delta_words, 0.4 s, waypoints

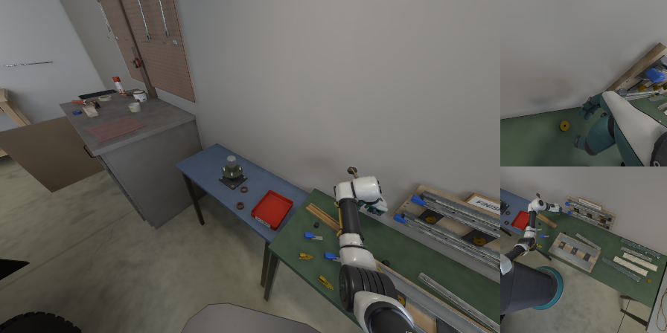R 489 608 439, -2 99 14, 99 0 14, 35, tips 15 22 124, 24 72 125, 6 72 126, -10 40 66, -21 39 59. Base. Camera 698, 0 64 77, 100 0 0

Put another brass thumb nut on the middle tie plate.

R right 4 down 24 away 16 tipaway 0 close 1t499500500i500500500m500500500r500499499l500500500 B500500500
